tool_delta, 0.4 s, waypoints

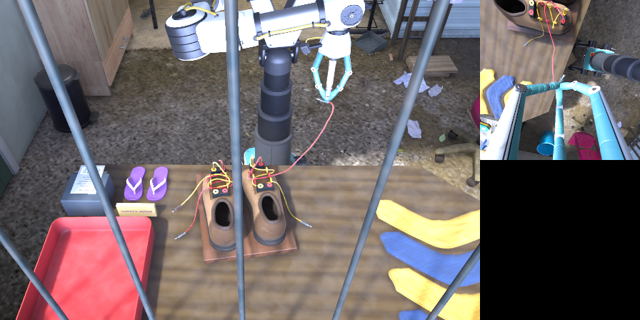R 225 724 928, 1 100 0, 21 0 98, 0, tips 0 -6 198, 2 4 199, -6 2 198. Base. Camera 1835, -1 72 69, 100 2 0

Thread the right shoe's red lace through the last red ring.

R522498524502492491503t500509497i486490493m511495496 B500500500
